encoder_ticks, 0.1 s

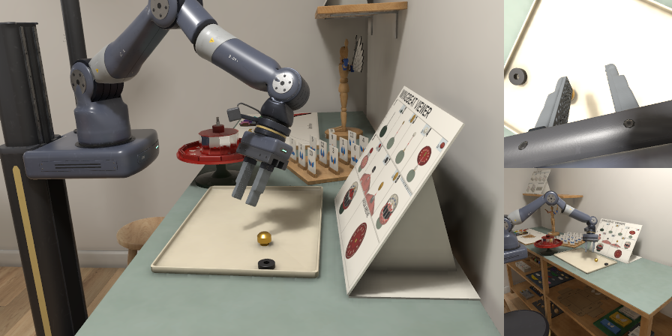R joints 31 67 48 -29 77 -61, 502 -385 90, -39 -32 -87, -64 77 1, 41. Torso joints 585. Base. Camera 627 -1249 398, -12 95 -28, 99 11 -5
2398,2815,2599,1719,2925,1355,41,585,0,0,2048

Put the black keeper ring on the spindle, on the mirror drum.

2411,2826,2590,1692,2864,1260,41,585,0,0,2048
